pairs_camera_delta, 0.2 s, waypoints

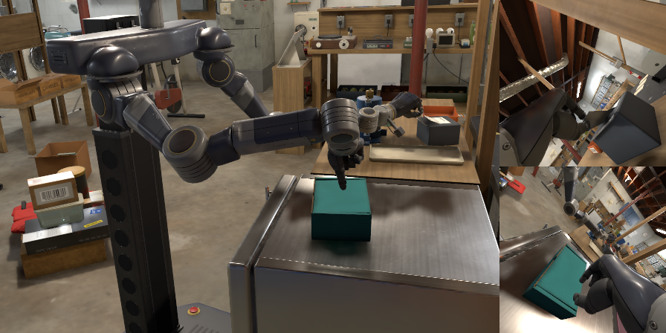R 209 28 1122, 21 83 52, 11 -55 83, 12, tips 15 28 124, 15 65 126, 6 44 74, -10 40 66, -22 39 60. L 601 -194 1760, 68 20 71, -53 80 28, 0, tips 16 -39 124, 18 -50 125, 7 -43 71, -10 -40 63, -21 -39 57. Base. Camera 1438, -5 -93 -36

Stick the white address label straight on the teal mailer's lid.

R: position x=+0 y=+0 z=+0 rotation rx=+0.1 ry=+0.0 rz=+0.0 grip=+1 thumb thumb_x=+0 thumb_y=-1 thumb_z=+1 index index_x=+0 index_y=+0 index_z=+0 middle middle_x=+0 middle_y=+0 middle_z=+0 little little_x=+0 little_y=+0 little_z=+0 | L: position x=+7 y=-19 z=-8 thumb thumb_x=+0 thumb_y=-6 thumb_z=-2 index index_x=+0 index_y=+5 index_z=-2 middle middle_x=+0 middle_y=+0 middle_z=-2 ring ring_x=+0 ring_y=+0 ring_z=-2 little little_x=+1 little_y=+0 little_z=-1 | base forward=+0 left=+0 turn_left=+0.0
